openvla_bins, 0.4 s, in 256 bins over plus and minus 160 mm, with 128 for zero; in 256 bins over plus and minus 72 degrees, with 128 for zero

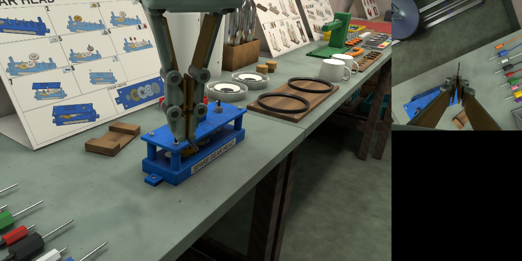R -18 -10 516, -4 90 43, -93 13 -35, 2. Base. Camera 331, 4 -91 -42

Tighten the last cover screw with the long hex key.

126 130 127 127 140 133 1 128 128 128
